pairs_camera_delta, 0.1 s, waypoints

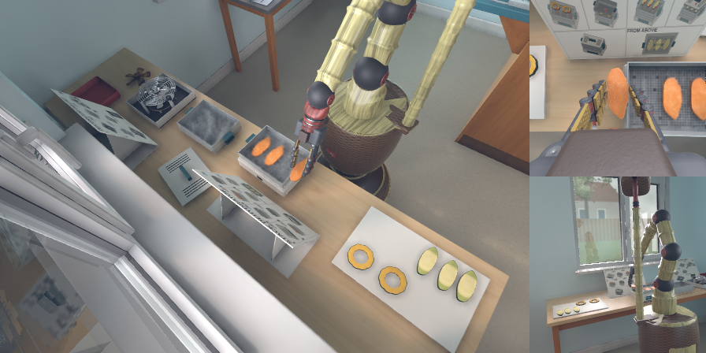R 129 -37 1041, -14 76 64, -77 -49 41, 46. Base. Camera 1780, -11 -50 -86

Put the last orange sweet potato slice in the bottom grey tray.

position x=-39 y=-40 z=+34 rotation rx=+0.8 ry=+0.8 rz=+1.9 grip=-2 | base forward=+0 left=-1 turn_left=+0.0
